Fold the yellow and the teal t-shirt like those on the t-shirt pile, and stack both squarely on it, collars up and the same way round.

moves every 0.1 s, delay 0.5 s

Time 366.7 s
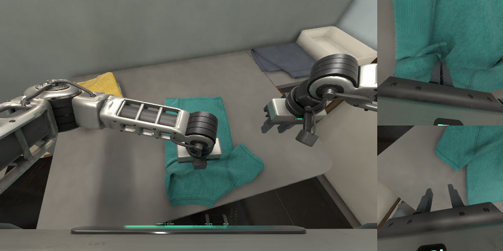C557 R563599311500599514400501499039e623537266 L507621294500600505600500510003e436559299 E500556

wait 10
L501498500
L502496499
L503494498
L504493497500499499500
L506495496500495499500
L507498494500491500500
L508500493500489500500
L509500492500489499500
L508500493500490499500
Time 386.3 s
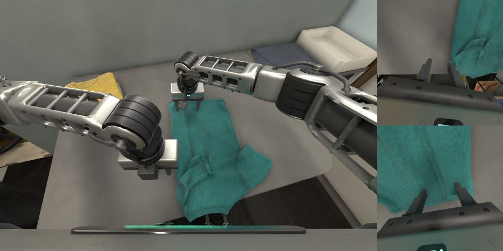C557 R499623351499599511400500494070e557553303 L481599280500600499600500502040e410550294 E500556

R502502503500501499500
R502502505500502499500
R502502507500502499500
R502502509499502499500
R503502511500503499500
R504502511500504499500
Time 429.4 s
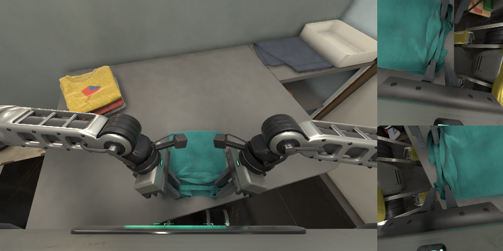C557 R521609269458586472499531595022e614558270 L493609269542586473501470405022e398554284 E500556

R500491497 L500491497
R500492498 L500492498500500500503
R500493499 L500493499500500500503
R500494500 L500495500500500500503
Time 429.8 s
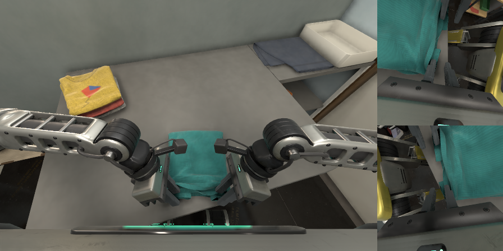C557 R521607266458586470499533595022e615557269 L493607265542586470501467406022e398554283 E500556

R500497500 L500497500
hold
hold
hold
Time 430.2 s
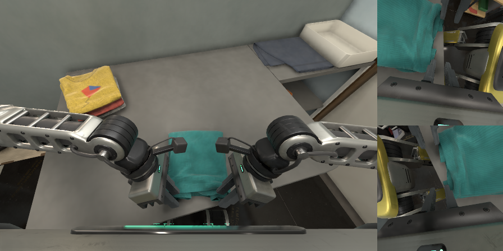C557 R521604265458586470499533594022e615556269 L493603264542586471501467406025e398552284 E500556

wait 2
R500493503502500500505 L500494503502500500503e500493503
R500486507503500500511 L500487507504500500509
R500483515505500500500 L501483514505501500500
R500483523506500499506 L501483522506500500505
R500488531506500499500 L500488531506500500500
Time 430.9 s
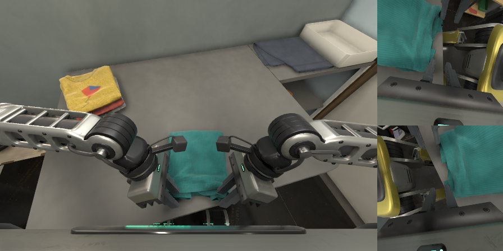C557 R521603265458586470499533594022e615556269 L493603264542586470501467406025e398552284 E500556

R500494537506500500503 L499494537507500501504
R500498539506500500500 L500498540506500501500
R500499539506500500504 L501499540505500500503
R500499540505500499500 L500499540505500500500
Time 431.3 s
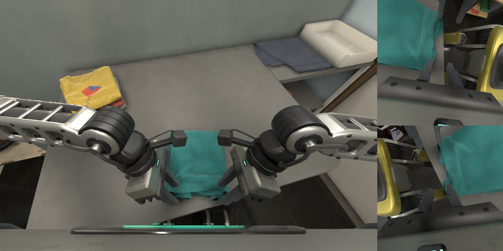C557 R521597269458587475499527596040e615553272 L493597269542587476501473404039e398547287 E500556

R499499540505500499504 L499499539506500500504e504492505
R499500539506500500500 L499500539506500500500
R500501538506500500500 L500501538505500500500
R500506534 L500505535503500500500
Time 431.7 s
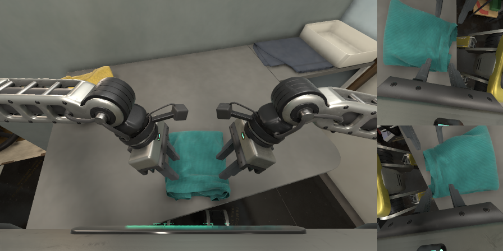C557 R521595285459589483499519598047e612552276 L493595285541590484501482402046e399544288 E500556

R500511529 L500511529
R500513521 L500513520
R500512513 L500512513
R500507506 L500507507
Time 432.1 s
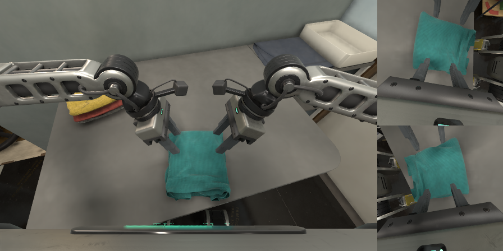C557 R520594303459591490499510599050e609551281 L493594302541591491501490401050e401542290 E500556

L500503502
R500500500
hold
hold
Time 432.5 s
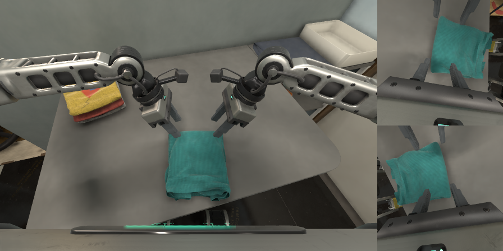C557 R520599314459591491499509600050e605553284 L493599313541591492501491400050e403544292 E500556

R500503500 L500502500
R501506500e501499500 L500505500
R501510500 L500510500
R501512500 L499513500
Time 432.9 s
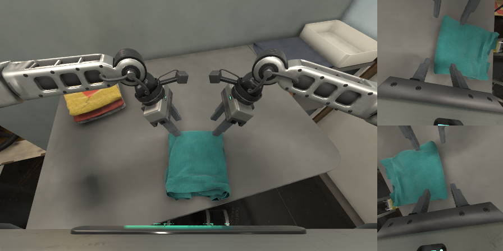C557 R520600315459591492499509600050e605553284 L493600315541591492501491400050e404544292 E500556

R500514500 L500514500
R500515500 L500514500
R501515500 L500514499501500501500
R501513500501499500500 L499514499
R500511500 L499511500
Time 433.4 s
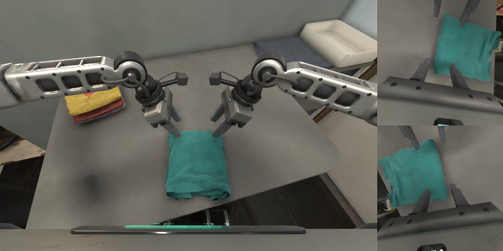C557 R521603315459591492499509600050e605554283 L493603315541591492501491400050e404546291 E500556

R500508500500500500500 L500507501
L500503500
hold
hold
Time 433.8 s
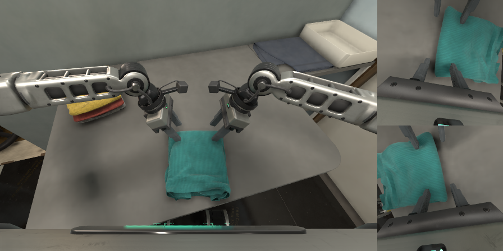C557 R521609315459591492499509600050e605556283 L493608314541591493501492400050e404548291 E500556

hold
hold
R500501500 L500501500
hold
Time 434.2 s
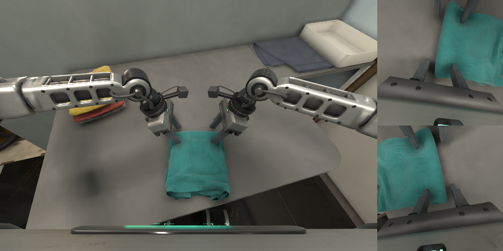C557 R521612315459591492499508600050e604557282 L493612315540591493501492400050e405549291 E500556

R499502500 L501501500
R499502500500500500495 L501501500500500500495
R500501499
R500500498500500500495 L500501499500500500495
R500501498 L500501498
R500502498500500500495 L500501497500500500495
R500501498 L501501497
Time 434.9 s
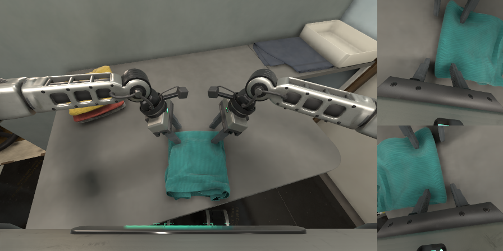C557 R521612315459591492499508600050e604557282 L493612314540591493501492400050e405549291 E500556

R500501498500500500495 L501501498500500500495
R500502498 L501502498
R500502498500500500494 L500502498500500500495
R500502498 L500501498
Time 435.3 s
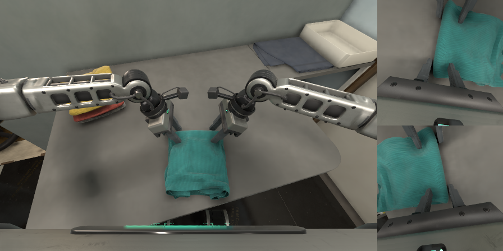C557 R521612314459591492499509600040e604557282 L493612314540591493501492400040e405550291 E500556

R500502498500500499495 L500501498500500500495
R500501497 L500502497
R500501497500500500494 L500503497500500500494
R500502497 L500502498
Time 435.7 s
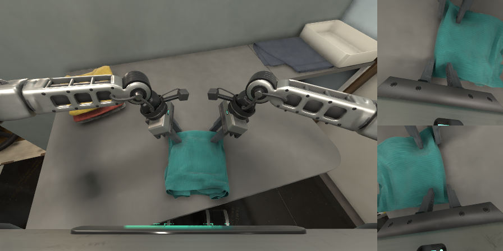C557 R520613314459591492499509600025e605557282 L493613313541591493501492400025e405550291 E500556

R500502497500500500494 L500502498499500500495
R500502497 L500502497
R500502497499500500496 L500503497500499501496
hold
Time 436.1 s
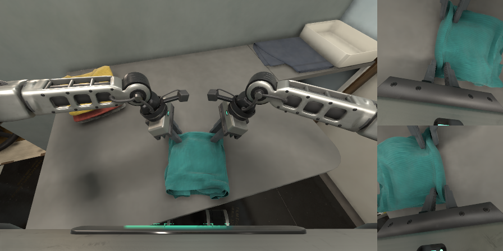C557 R520613313460591492499508600016e605557281 L493613312541591493501492400015e404550290 E500556

R501502497500500499495 L499502497
R501502497500500499495 L499503497
R500502497 L499503497
R500503498
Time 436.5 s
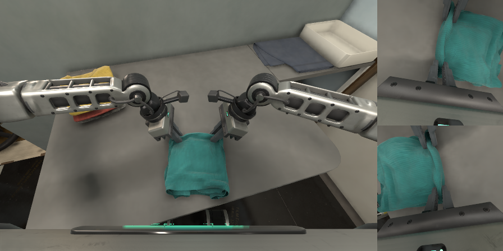C557 R520612312459591492499508600010e606557281 L493613311541591493501492400008e404550290 E500556

hold
hold
hold
R500497499 L499498498
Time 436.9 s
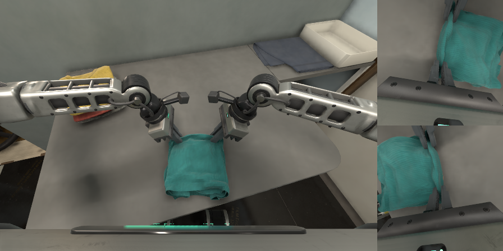C557 R520612311459591492499508600008e606557281 L493613311541591494502492400008e404550290 E500556

R500491499 L499492498499501500500
R500485498 L499485498
R500480498499499500500 L499480498
R501476496 L499476497
R501474496500500500500 L500474496
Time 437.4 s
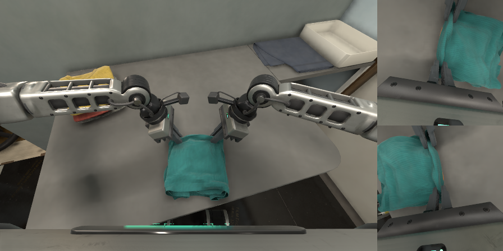C557 R520613311459591492499508600008e606557281 L493613310541591494502492400008e404550290 E500556

R500474494 L500474494
R499474493501500500500 L500474493
R500475492 L500475492501500500500
R500476491501500500500 L500475491
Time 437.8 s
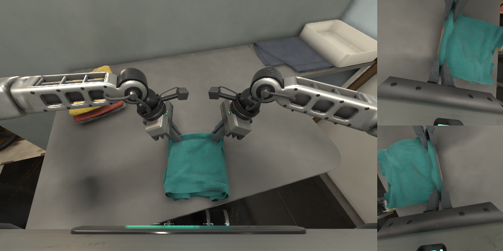C557 R521605309460591491498509600008e607554281 L493606309541591492501491400007e402547290 E500556

R500477491501500500500 L500477490501501500500
R500480491501500500500 L500480491
R500484493 L500485493501500500500
R500489495 L500489495
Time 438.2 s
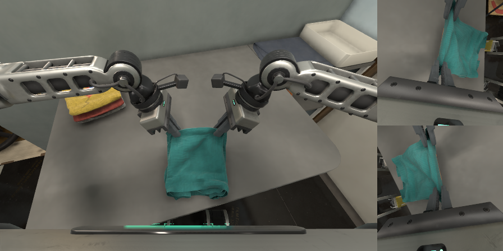C557 R521594307460591492499508600008e609550282 L493594306541591493501492400007e401542290 E500556

R500494497500499500500 L500494497
R500498499
hold
hold
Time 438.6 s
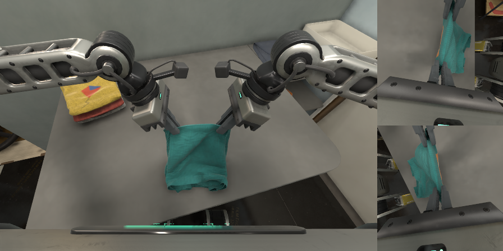C557 R521585303460591494499506600008e610547282 L493585303541591494500493400007e400538291 E500556

hold
hold
R500494500501500500500 L500494500501500500500
R500488500502500500500 L500488500502500500500
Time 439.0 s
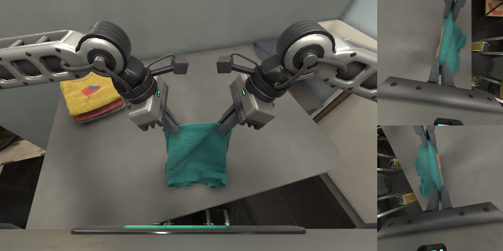C557 R521582302460591494498506600008e610546282 L493582301541591495500494400007e400537291 E500556

R500482500502501500500 L500482500503500500500e501486502
R500478500503501500500 L500478500503500500500
R500474500504500500500 L500473500503499500500
R500472500504500500500 L500471500504499500500
R500471501504500500500 L501470501505500500500
R499470501506500500500 L500470502506500501500
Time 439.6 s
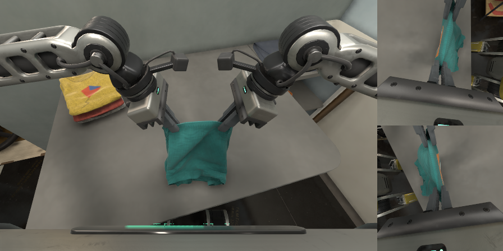C557 R521578302460591496498504600008e610544283 L493579301541591497500496400007e400534291 E500556

R499470504508500500500e499483505 L500470505508500500500
R500471508510500500500e501482503 L500471508510500500500
R500472512510500500500 L500472513510500500500
R500474515510500500500 L500473515510500500500
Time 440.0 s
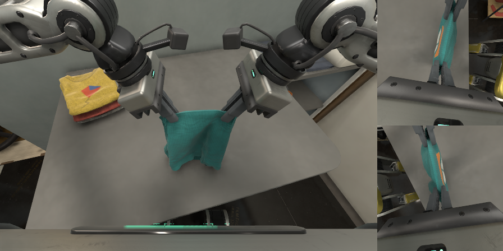C557 R521567302459591501499498600007e609538285 L493567301541591502501502400007e400527292 E500556

R500476516509500500500 L500477516509500500500
R500479516508500500500 L500480515508500500500
R500484513507500501500 L500484513507500500500
R500488510506500501500 L500488510505500500500
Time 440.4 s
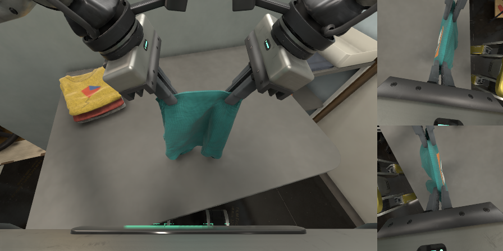C557 R521555304459591511499487599007e609533287 L493555303540591512501513401007e401521292 E500556

R500493506 L500493505503500500500
hold
hold
hold
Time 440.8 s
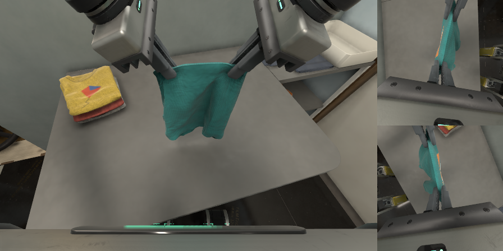C557 R520544311459588525499473596007e607527289 L493544311540588526501527404007e402516292 E500556

hold
hold
hold
hold
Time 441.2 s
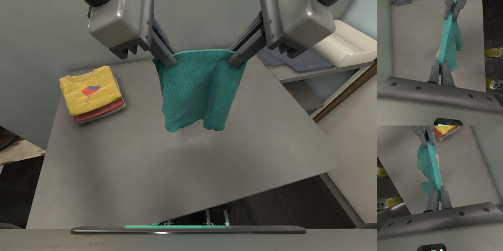C557 R520541313459587528499469595007e607526289 L493541313540587529501531405007e402515292 E500556

hold
hold
hold
hold
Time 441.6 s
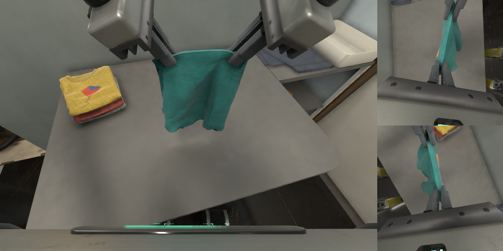C557 R520542313459587528500469595007e607526289 L493542313540587529501531405007e402515292 E500556

hold
hold
hold
hold
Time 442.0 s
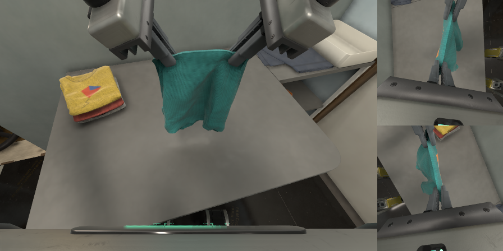C557 R520542313459587528500469595007e607526289 L493542313540587529501531405007e402515292 E500556

hold
hold
B500500501
B500500508
B500500521
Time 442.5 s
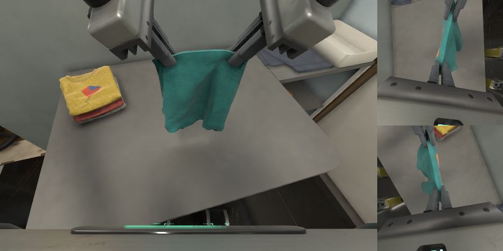C557 R520542313459587528500469595007e607526289 L493542313540587529501531405007e402515292 E500556

B500500536
R499500500 B500500549
L499500500 B500500558
R499500500 B500500566
L499500500 B500500571
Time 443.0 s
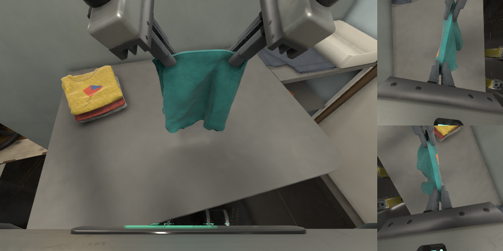C557 R520542313459587528500469595007e607526289 L493542313540587529501531405007e402515292 E500556

R499500500500499499500 B500500572
B500500570
B500500566
B500500560
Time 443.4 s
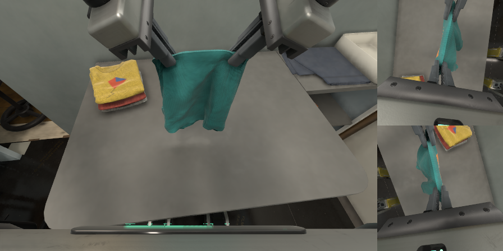C557 R520542313459587528500469595007e608526286 L493542313540587529501531405007e403515295 E500556

B500500550
B500500538
R501500500 L501500500 B500500524
B500500511
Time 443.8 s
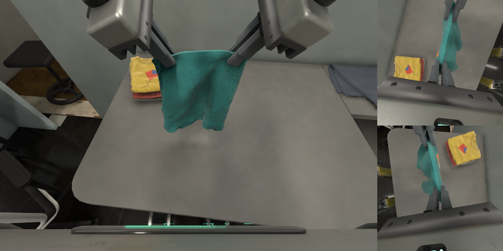C557 R520542313459587527499469595007e608526287 L493542313540587529501531405007e403515294 E500556

R502500499 L501500500
L501500500
hold
hold
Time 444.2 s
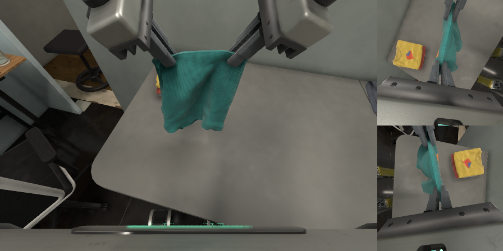C557 R520542313459587528499469595007e607526288 L493542313540587529501531405007e402515293 E500556

hold
hold
hold
hold
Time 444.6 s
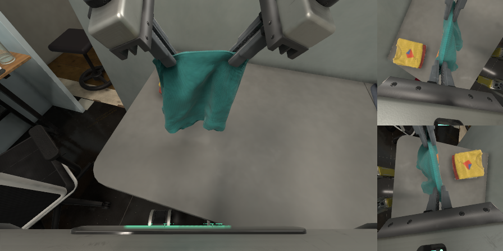C557 R520542313459587528499469595007e607526289 L493542313540587529501531405007e402515292 E500556

hold
hold
hold
hold
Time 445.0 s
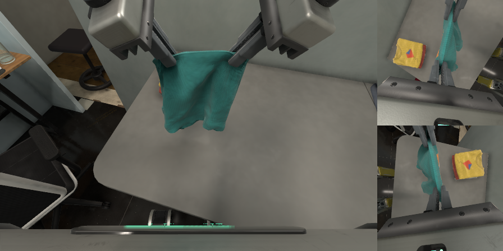C557 R520542313459587528499469595007e607526289 L493542313540587529501531405007e402515292 E500556

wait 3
R499499505501500500500 L499500505501500500500
R498499512503500500500 L498499512503500500500
R496499518505500500500 L496499518505500500500
R495499521506500500500 L495499522506500500500
R495499524507500500500 L495499525506500500500
R495499528507500500500 L495499527507500500500
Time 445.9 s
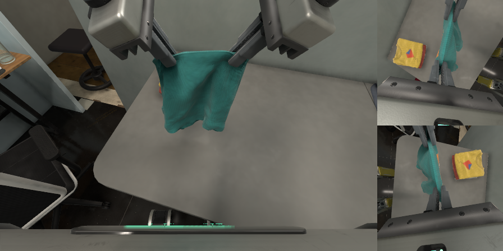C557 R520542313459587528499469595007e607526289 L493542313540587529501531405007e402515292 E500556

R495499529507500500500 L495499529508500500500
R495499528508500500500 L494499529508500500500
R495499528508500500500 L494499529508500500500
R495499528508500500500 L495499529508500500500
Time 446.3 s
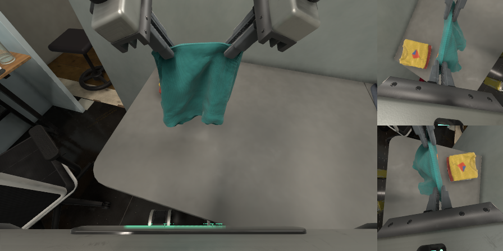C557 R519541320459585533499463593007e605527291 L491541320540585534501537407007e401516292 E500556

R496499529508500500500 L496499529507500500500
R496499528508500500500 L496499528507500500500
R496499528508500500500 L495499528508500500500
R496499528508501500500 L495499529508500500500
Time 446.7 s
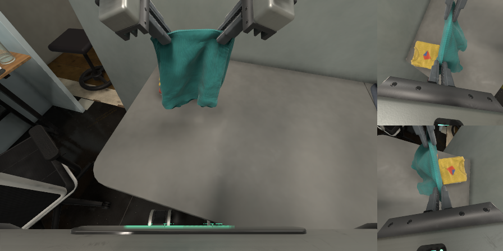C557 R516541334459580544499452588007e601528294 L489541334540580544501548412007e400519291 E500556

R496500528507501500500 L496500529507500500500
R496500529507500500500 L496500528507500500500
R496500529508500500500 L496499528508500500500e501502501
R496499528508500500500 L496499528508501499500e503501502
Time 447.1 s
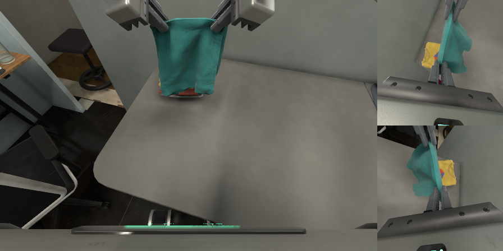C557 R514541346459575552499442582007e598529296 L487541346540575553500558418007e400521292 E500556

R496499528508500500500 L497500529508501500500
R497500528508500500500 L497500529507500500500
R497500528507500501500 L497500528507499500500
R497500528507500501500 L496500528507500500500
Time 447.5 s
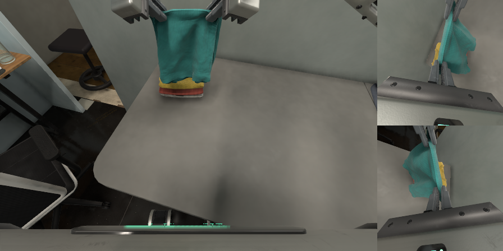C557 R513541358460570559500435576007e595530297 L485541358540570560500565424007e401522293 E500556

R497500528507500500500 L496500528506500500500
R497501528506500500500 L497500528506500499500
R498501528506500500500 L498501528506500499500
R498501528507501500500 L497501528507500500500
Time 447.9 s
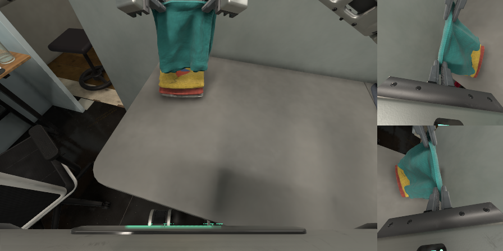C557 R511540372459561568499426567007e590532300 L483540372541561568500574433007e404524295 E500556

R497500528507501500500 L497500528507500500500
R498500528507500500500 L497501528507499500500
R499500528507500500500 L498501528507499500500
R499502528507500500500 L499501528507500500500
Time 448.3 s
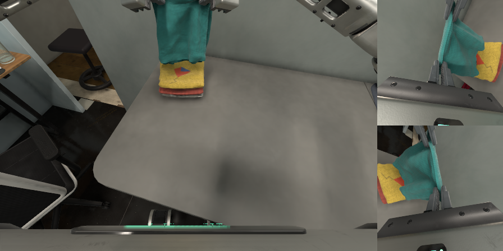C557 R509540384459555573500420560007e585533302 L482540384541555573500580440007e408526297 E500556

R498502528508500500500 L498502528507500500500
R499502527508500500500 L499503527507500500500
R500504522506500500500 L500504523506500500500
R501505517504500500500 L500504518505500499500
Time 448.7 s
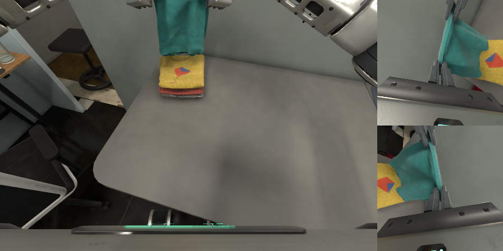C557 R508541397459547578500414552007e579534305 L480541397541547578500586448007e413528300 E500556

R501505514503500500500 L500504513504500499500
R500503511503500500500 L500504511
R500502508 L500503509502499500500
R500502506502500500500 L500502506
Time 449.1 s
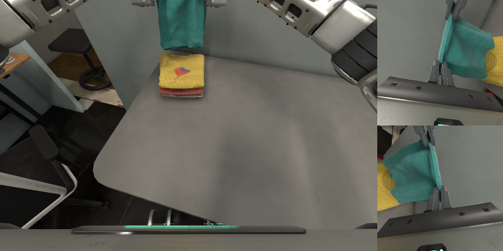C557 R507542408459540582500410543007e573535306 L480542408541540582500590456007e419530302 E500556

hold
R500501501
hold
hold
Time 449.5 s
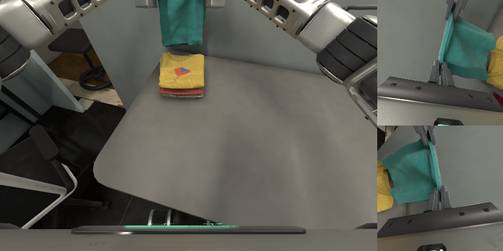C557 R508544415459535584500408538007e566535307 L480544415541535584500592462007e425532304 E500556

hold
hold
hold
hold
